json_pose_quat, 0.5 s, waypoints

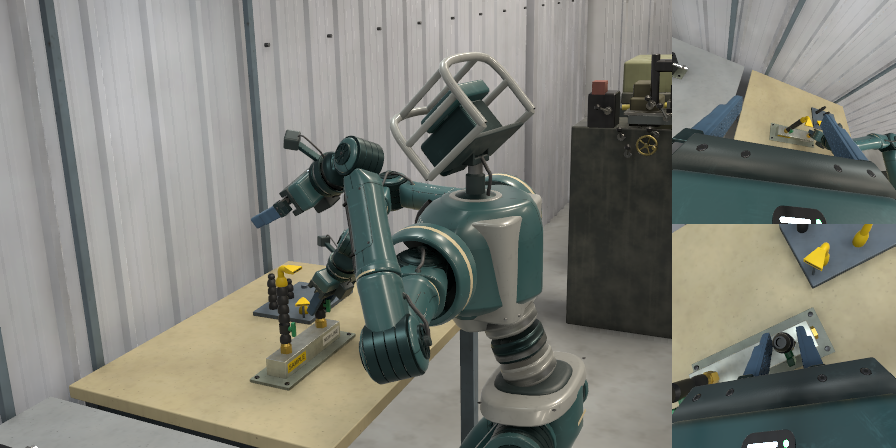R 418 -28 96, 56 -13 -82, -23 -97 0, 34. L 260 338 448, 87 -21 -46, -8 -96 28, 110. Base. Camera -496 1464 790, 48 -83 -27, -87 -48 -5
{"right": {"position": [0.418, -0.028, 0.096], "rotation": [0.034, 0.947, -0.109, 0.299], "gripper": 0.034}, "left": {"position": [0.260, 0.338, 0.448], "rotation": [0.142, 0.853, 0.036, 0.502], "gripper": 0.110}, "base": [0.000, 0.000, 0.000]}

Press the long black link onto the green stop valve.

{"right": {"position": [0.426, -0.027, 0.123], "rotation": [0.027, 0.950, -0.089, 0.300], "gripper": 0.044}, "left": {"position": [0.260, 0.338, 0.447]}}
